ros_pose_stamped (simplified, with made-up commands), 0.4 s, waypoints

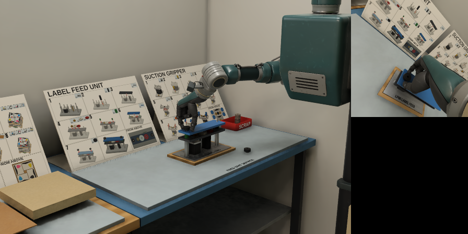R 546 -9 134, 1 0 -100, 100 5 1, 15, tips 16 25 125, 16 67 126, 7 45 63, -10 42 56, -22 41 51. Base. Camera -529 1175 597, 67 -70 -26, -72 -69 0
pose: {position: {x: 0.5456, y: -0.0089, z: 0.1336}, orientation: {x: 0.690, y: 0.723, z: 0.001, w: 0.003}}
gripper: {position: 0.0151}
thumb: {thumb_x: 0.0156, thumb_y: 0.0255, thumb_z: 0.1248}
index: {index_x: 0.0159, index_y: 0.0666, index_z: 0.1258}
middle: {middle_x: 0.0066, middle_y: 0.0446, middle_z: 0.0632}
ring: {ring_x: -0.0099, ring_y: 0.0424, ring_z: 0.0563}
little: {little_x: -0.0215, little_y: 0.0413, little_z: 0.0511}
base: {forward: 0.0000, left: 0.0000, turn_left: 0.000}

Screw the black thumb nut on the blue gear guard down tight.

pose: {position: {x: 0.5456, y: -0.0066, z: 0.1345}, orientation: {x: 0.354, y: 0.935, z: 0.003, w: 0.003}}
gripper: {position: 0.0198}
thumb: {thumb_x: 0.0146, thumb_y: 0.0226, thumb_z: 0.1246}
index: {index_x: 0.0149, index_y: 0.0705, index_z: 0.1256}
middle: {middle_x: 0.0066, middle_y: 0.0435, middle_z: 0.0731}
ring: {ring_x: -0.0099, ring_y: 0.0404, ring_z: 0.0623}
little: {little_x: -0.0216, little_y: 0.0393, little_z: 0.0575}
base: {forward: -0.0001, left: 0.0000, turn_left: 0.000}
